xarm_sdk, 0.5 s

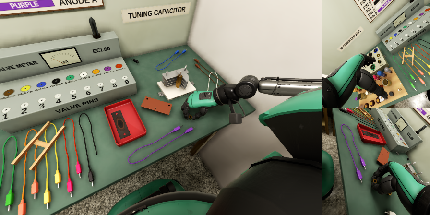R 312 -298 815, 0 1 -100, 71 70 0, 8, tips 15 36 124, 24 59 126, 7 59 125, -10 41 60, -21 40 55. L 320 378 1071, 0 0 -100, -100 0 0, 96, tips 15 12 123, 21 -106 124, 4 -106 125, -13 -107 122, -28 -104 102. Base. Head -28 47. Camera 133 -37 1261, 49 -32 -81, -46 -89 7
right.set_servo_cartesian([312.3, -298.5, 815.4, 179.7, -0.3, 134.5])
right.set_gripper_position(67)
right.move_thumb(15.2, 36.1, 124.3)
right.move_index(23.6, 58.8, 125.6)
right.move_middle(6.6, 58.5, 125.0)
right.move_ring(-9.7, 40.9, 60.5)
right.move_little(-21.3, 40.4, 55.0)
left.set_servo_cartesian([319.7, 377.9, 1071.1, 180.0, 0.0, -89.9])
left.set_gripper_position(850)
left.move_thumb(15.1, 12.0, 123.1)
left.move_index(21.1, -105.7, 124.2)
left.move_middle(4.0, -106.2, 125.3)
left.move_ring(-12.5, -106.9, 121.5)
left.move_little(-28.1, -104.4, 102.2)
base.move(0.0, 0.0, 0.0)
head.move(-27.6, 47.0)

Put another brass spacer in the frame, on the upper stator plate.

right.set_servo_cartesian([337.0, -296.7, 866.6, 179.7, -0.2, 131.7])
right.set_gripper_position(0)
right.move_thumb(15.1, 40.9, 123.0)
right.move_index(23.5, 55.7, 124.3)
right.move_middle(6.5, 56.3, 124.3)
right.move_ring(-9.7, 41.1, 60.1)
right.move_little(-21.3, 40.2, 55.4)
left.set_servo_cartesian([319.9, 378.0, 1071.0, 180.0, 0.0, -89.9])
base.move(-0.1, 0.0, 0.0)
